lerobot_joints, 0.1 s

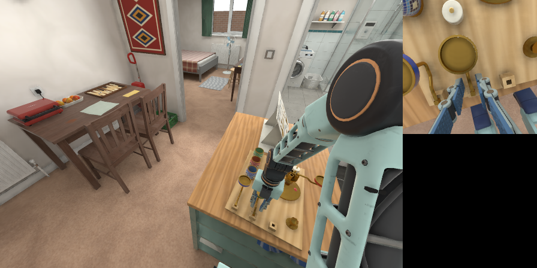R joints -17 24 -6 130 6 28 12, 373 74 868, -4 0 -100, -10 -100 1, 26. Torso joints 360. Base. Camera -2 171 1507, 71 33 -63, 42 -91 0
{"j1.pos": -17.1, "j2.pos": 24.5, "j3.pos": -5.8, "j4.pos": 130.0, "j5.pos": 6.0, "j6.pos": 28.1, "j7.pos": 11.8, "grip.pos": 19, "t1.pos": 359.6, "forward.pos": 0.0, "left.pos": 0.0, "turn_left.pos": 0.0}

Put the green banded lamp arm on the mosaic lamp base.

{"j1.pos": -16.6, "j2.pos": 27.6, "j3.pos": -5.1, "j4.pos": 129.8, "j5.pos": 6.5, "j6.pos": 25.2, "j7.pos": 11.1, "grip.pos": 19, "t1.pos": 359.6, "forward.pos": -0.1, "left.pos": -0.1, "turn_left.pos": 0.0}
